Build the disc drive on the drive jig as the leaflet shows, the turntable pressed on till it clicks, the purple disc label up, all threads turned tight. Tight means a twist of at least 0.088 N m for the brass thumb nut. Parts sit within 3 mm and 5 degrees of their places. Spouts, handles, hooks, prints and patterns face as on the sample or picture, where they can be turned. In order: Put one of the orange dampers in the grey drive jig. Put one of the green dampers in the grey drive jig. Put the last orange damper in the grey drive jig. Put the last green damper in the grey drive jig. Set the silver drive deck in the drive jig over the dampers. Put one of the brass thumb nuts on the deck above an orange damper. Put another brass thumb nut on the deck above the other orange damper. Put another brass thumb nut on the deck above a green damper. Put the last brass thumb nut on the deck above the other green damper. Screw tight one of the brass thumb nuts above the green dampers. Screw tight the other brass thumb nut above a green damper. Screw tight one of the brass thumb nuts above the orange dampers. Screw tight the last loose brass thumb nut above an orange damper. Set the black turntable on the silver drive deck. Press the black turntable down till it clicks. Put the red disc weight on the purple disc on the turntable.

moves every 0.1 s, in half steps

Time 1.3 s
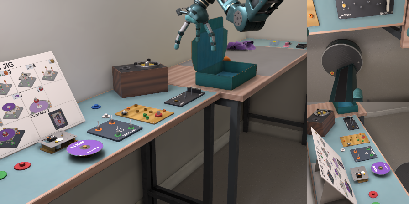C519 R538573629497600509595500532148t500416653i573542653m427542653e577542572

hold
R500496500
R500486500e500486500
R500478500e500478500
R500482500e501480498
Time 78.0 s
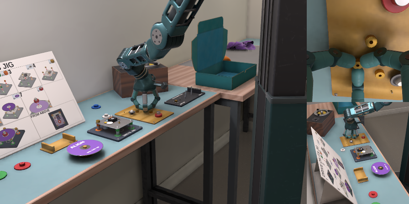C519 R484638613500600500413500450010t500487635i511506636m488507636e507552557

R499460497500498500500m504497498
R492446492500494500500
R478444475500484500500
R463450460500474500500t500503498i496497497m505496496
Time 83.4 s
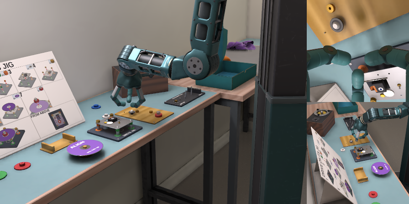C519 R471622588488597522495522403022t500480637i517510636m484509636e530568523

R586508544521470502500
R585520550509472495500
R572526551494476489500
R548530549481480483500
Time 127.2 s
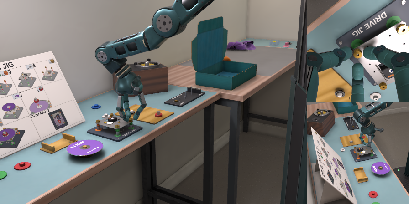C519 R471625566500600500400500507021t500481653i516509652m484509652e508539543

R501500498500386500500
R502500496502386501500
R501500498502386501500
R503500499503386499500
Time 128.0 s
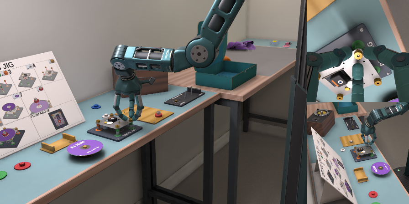C519 R472625566500600499487499401021t500481653i516509652m484509652e531560527

R502500501500386500500
R502502501499388502500
R500502500501392503500
R499502502501416503500
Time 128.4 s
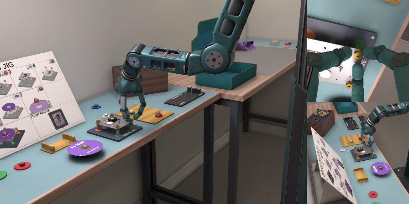C519 R472625566500600500567500426021t500481653i516509652m484509652e543565526

R499504502502442501500
R501504503500470500500
R502504501
hold
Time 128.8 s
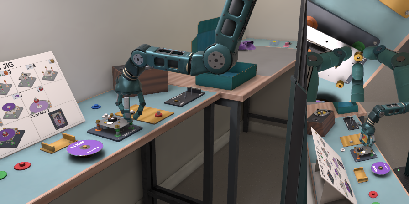C519 R472626566500600500580500440021t500481653i516509652m484509652e545565526

hold
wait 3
R503500499
hold
hold
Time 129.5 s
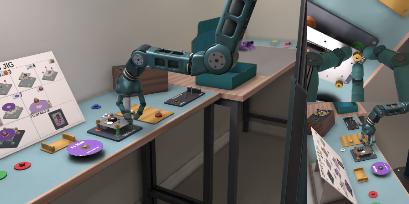C519 R472626566500600500580500439021t500481653i516509652m484509652e545565526

hold
R498502499500502500500t500506500i496497500m504498500
R498502499500506500500
R500502500500516500500t500506500i495497500m504498500
R500502500500530500500t500506500i495497500m504498500
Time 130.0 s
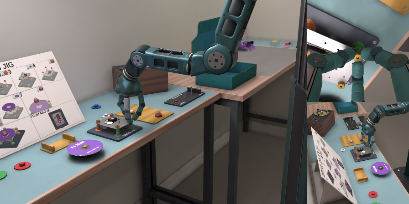C519 R472626566500600500576500436012t500486653i512507653m487508652e545565526

R501502498500560500500t500500499i495497500m501500500
R503502499501588498500t500512493i485491490m515492491
R501502498501608498500t500524484i471483476m528484478
R498502499500614500500t500533477i464479464m537479466
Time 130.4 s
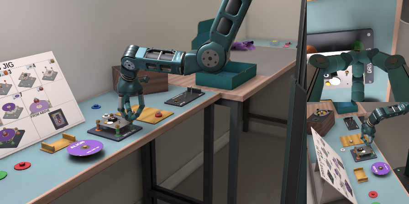C519 R472626566500600500522500402000t500493649i507504651m491505650e539563526

R499506502500618500500t500524483i469482471m531482472
R497506501498618499500i468482469m532481470
R497506501499618497500t500525481i468481468
R499506502498618499500m533481468
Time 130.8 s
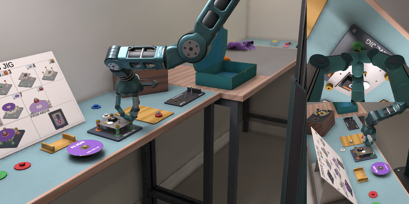C519 R472626565500600500453500412000t500493649i507504651m491505650e525557529

R498506504500618500500
R498506504500618500500
R498506504498618499500
R500504504498618499500
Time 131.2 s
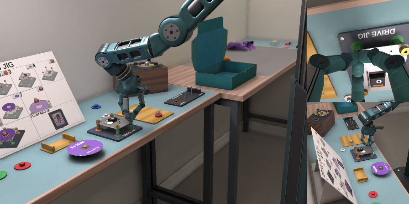C519 R472626565500600500401500484000t500493649i507504650m491505650e512545538

R500504504498618499500
R500504504498620499500
R502504505500620500500
R502504505499620502500
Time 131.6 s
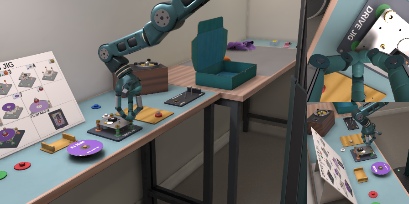C519 R472626565500600500416500553000t500493649i507504650m491505650e507536547

R503504503499620502500
R503504503499616502500
R503504503498582499500
R504504502498540499500
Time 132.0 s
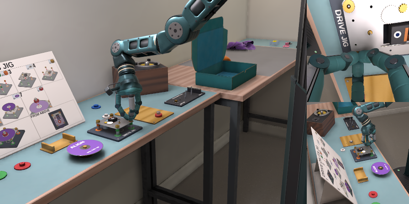C519 R471626566500600500475500597000t500493649i507504651m491505650e518546548

hold
hold
R504502502m533481469
R504498502499500502500t500520486i473484475m528484476
R504496502500488500500t500505496i489494491m512493492
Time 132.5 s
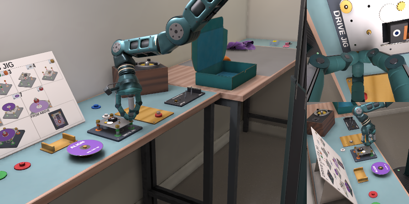C519 R471626566500600500476500597000t500493649i507504651m491505650e519547548

R504496502500468500500t500491502i506503501m496502501
R504496502500436500500t500487503i510506502m492505502
R502496501499406502500i510506503
R498498499500390500500t500494502i507504502
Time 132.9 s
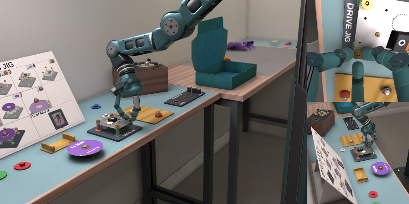C519 R472625566500600500439500580018t500482652i515509652m486508652e513542548

R498500499500388500500i502501501
R498500499500388500500
R501500498501388498500i499500500
R501500498501388498500
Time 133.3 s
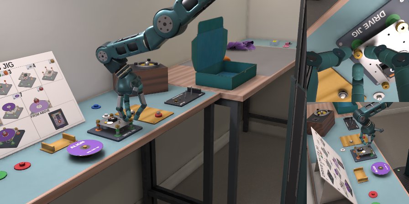C519 R472625566499600500403500522022t500480653i517510653m483510652e509541543

R501500498500388500500
R501500498500388500500t500501500
R501500498502388501500
R500500500502388501500
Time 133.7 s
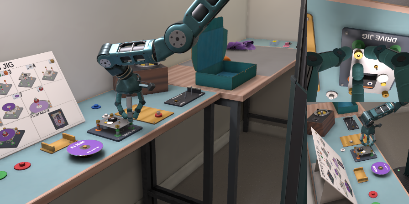C519 R472625566500600499415500447022t500481653i517510653m483510652e518551533

R503500499500388500500
R503500499501388498500
R503500499502386501500
R501500498502386501500
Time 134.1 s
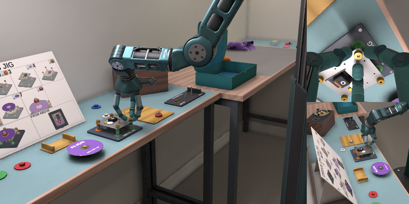C519 R472625566501600500478500402022t500481653i517510653m483510652e532560527

R502500501500396500500
R500492500500432500500
R501486503
R500482500
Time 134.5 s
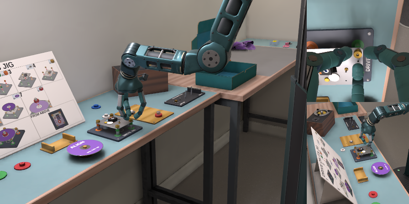C519 R472623566500600500538500407022t500481653i517510653m483510652e540564526

R500482500
R501488498500500500500
hold
R500500500
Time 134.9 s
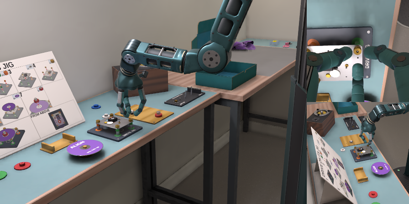C519 R472621566500600500538500407022t500481653i517510653m483510652e540564526

hold
hold
R498500495500496500500
R496498489500488500500
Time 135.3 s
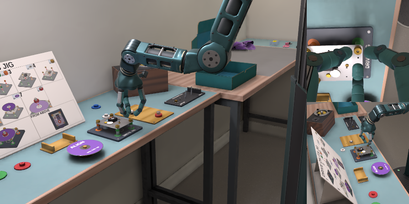C519 R472621566500600500538500408022t500481653i517510653m483510652e540564526

R491498481500478500500
R488500473500470500500
R488502468500464500500
R486500468500460500500
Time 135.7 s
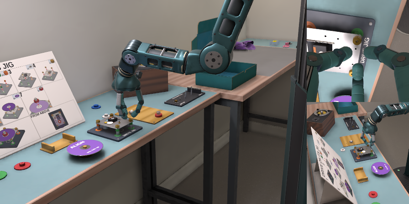C519 R470621561500600500555500417022t500481653i517510653m483510652e542564524

R485500465500458500500
R483500464499458502500
R486500468499462502500
R488498473500468500500
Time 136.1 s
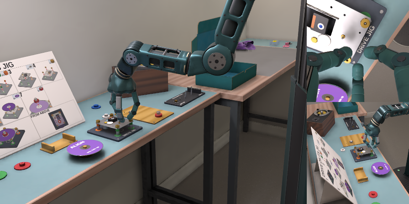C519 R467621555500600500575500434022t500481653i517510653m483510652e543565523

R492500479500476500500
R493500486500484500500
R496500494498490499500
hold
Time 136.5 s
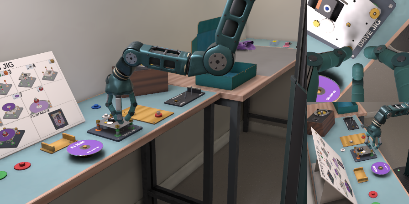C519 R465621550500600500585500447022t500481653i517510653m483510652e543565522

hold
hold
hold
B505500500
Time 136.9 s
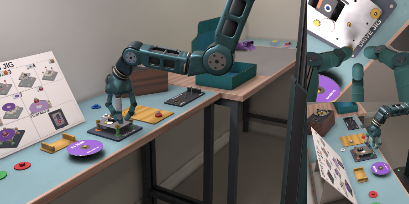C519 R465621551500600500585500447022t500481653i517510653m483510652e543565523

B511500500
R498502499 B513500500
hold
hold
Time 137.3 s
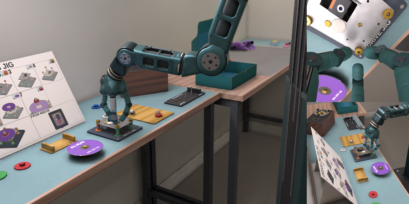C519 R460622551501600500585499447022t500481653i517510653m483510652e539565523

hold
hold
hold
hold
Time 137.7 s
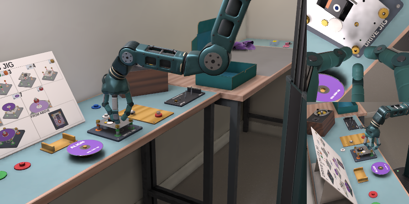C519 R462621551500600500585500447022t500481653i517510653m483510652e539565523

hold
R497504501500496500500
R500504500500494500500
R504510500500492500500
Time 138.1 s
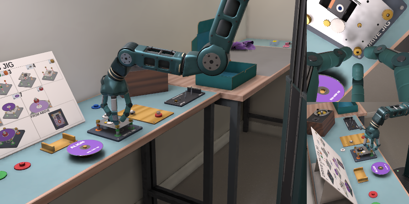C519 R461622551500600500586500450022t500481653i517510653m483510652e539565523

R502516501499492502500
R500522500500494500500
R498520499
R498512499
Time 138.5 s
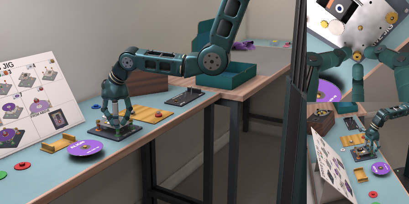C519 R461626551501600500588499453022t500481653i517510653m483510652e540565523

hold
hold
hold
R497500501500502500500t500503500i497498500m502499501
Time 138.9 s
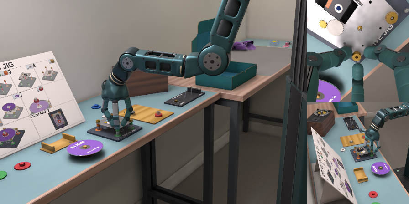C519 R461626551500600500588500452021t500481653i517510653m483510652e540565523

R497500503500506500500t500506500i495497500m504498501
R497500503499516502500i495497500m504497500
R500500500500532500500t500506499i495497499m506497499
R501500498500560500500t500506499i495497499m503498499
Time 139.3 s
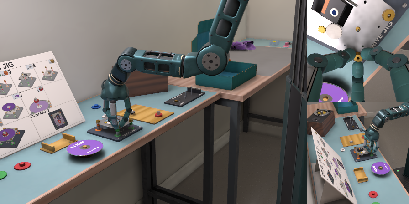C519 R461626551500600500579500439011t500487653i512507653m487508653e539565523

R501500498500588500500t500502499i497498498m503498498
R500502500500606500500t500505497i493496496m507496496
R498502499501616498500t500506497i492496496m508495496
R498500499501618498500t500506497
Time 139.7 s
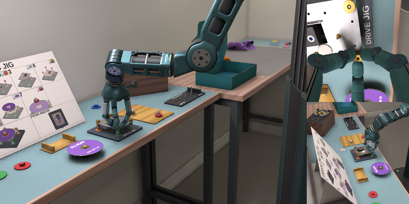C519 R461626551500600500516500401009t500488652i511506653m488507652e530562522

R498500499500618500500
R498500499500618500500i493496496m506496497
R497500501500620500500
R497500501498618499500
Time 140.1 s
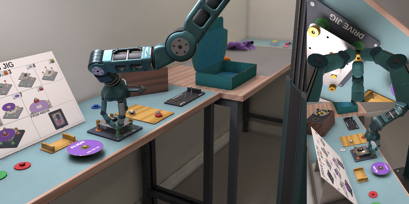C519 R461626551499600501438500421009t500488652i511507653m488507652e515554524

R497500501498618499500
R497500501498618499500
R497500501498620499500
R497500503497620501500
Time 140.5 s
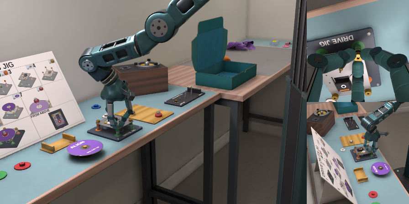C519 R461626551500600501402500481009t500488652i511507652m488507652e502541532

R498500504497618501500
R498500504499620502500
R498500504499620502500
R498500504499620502500
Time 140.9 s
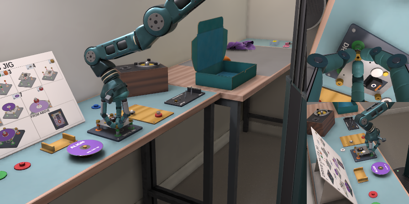C519 R461626551501600501426500567009t500488652i511507652m489506652e501538540

R498500504499620502500
R498502504498620504500
R498502504498620504500
R501500503498620504500
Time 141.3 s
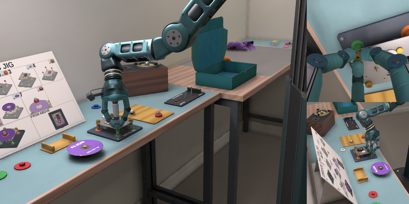C519 R461626551501600501500499600009t500487652i511506652m489506652e515550540

R501500503498620504500i494495496m504497497
R501502503500620504500i494495496
R501502503501620503500i494495497m504497498
R501500503501620503500i495495497
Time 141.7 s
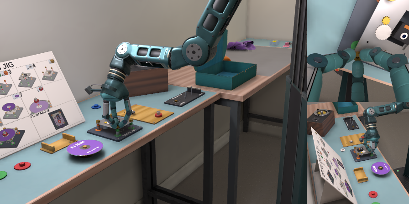C519 R461626551501600500574499567009t500487653i510506652m489507652e530560533

R502500501501618503500i495495497
R502502501501616503500i495495497
R502502501501612503500i495495497
R499500502500584504500i495495497
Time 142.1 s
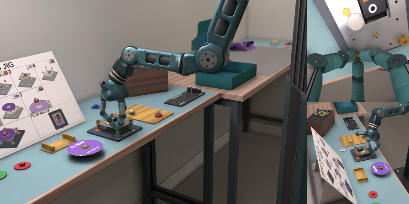C519 R461626551501600500600499504009t500487652i510506652m488507652e539564526

R500500500501542503500i496495497m504496497
Rt500507497i495495497m504496497
Ri495495497m505496497
Rt500506497i496495497m504497498
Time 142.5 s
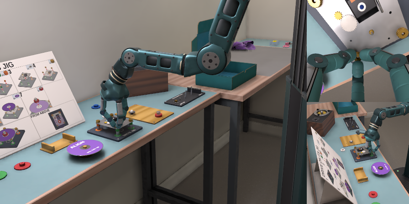C519 R461626551500600500599500486008t500488652i510506652m488507652e540565525

R500500500t500503499i498498499m502498499
Rt500499500i501500500m501500500
R500498500500490500500m499500500
R500496500500474500500t500498500i501501500m499501500
R502496501500446500500t500498500i501501500m498501500
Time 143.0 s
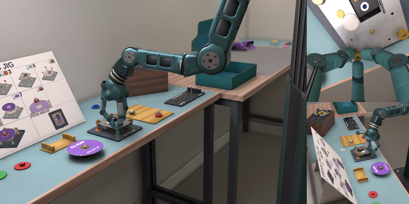C519 R461625551500600500600500494012t500486653i512507652m487507652e540565525

R501498503500414500500t500497500i503502500m497502500
R499500502500394500500t500497500
R497498501499386502500
R497498501499384502500t500498500i502501500
